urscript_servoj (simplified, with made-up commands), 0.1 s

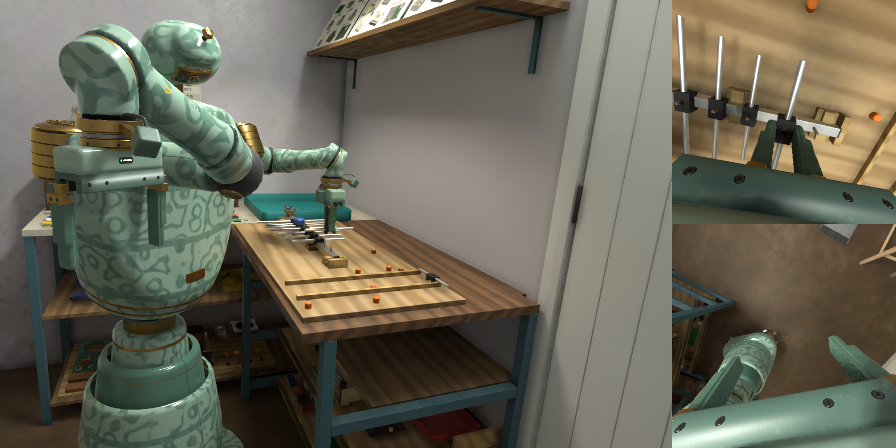R joints 97 -24 60 114 9 162 17, 411 -390 271, 0 0 -100, 0 -100 0, 110. L joints 126 122 -112 136 122 -121 108, 251 470 111, 1 0 -100, 77 -64 0, 21. Torso joints 253. Base. Camera 892 -747 440, -44 87 -23, 88 46 6
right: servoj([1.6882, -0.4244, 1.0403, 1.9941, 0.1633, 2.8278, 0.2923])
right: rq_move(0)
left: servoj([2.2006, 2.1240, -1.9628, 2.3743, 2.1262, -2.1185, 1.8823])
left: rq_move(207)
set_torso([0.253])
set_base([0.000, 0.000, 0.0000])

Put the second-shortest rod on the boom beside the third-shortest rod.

left: servoj([2.2011, 2.1291, -1.9745, 2.3800, 2.1111, -2.1092, 1.8807])
left: rq_move(255)
set_base([0.000, 0.000, -0.0006])
